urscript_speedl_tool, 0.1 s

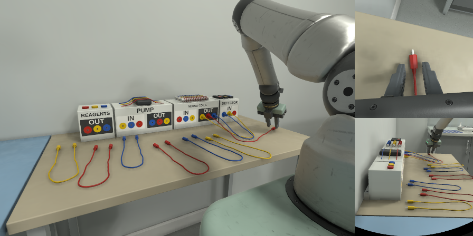R 464 261 878, 36 87 35, 69 0 -72, 26. Camera 1072, 0 25 97, 100 -1 0

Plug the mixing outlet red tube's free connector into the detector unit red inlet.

speedl(in_tool([0.000, -0.005, 0.044, 0.00, 0.00, 0.00]), a=5)
rq_move(195)
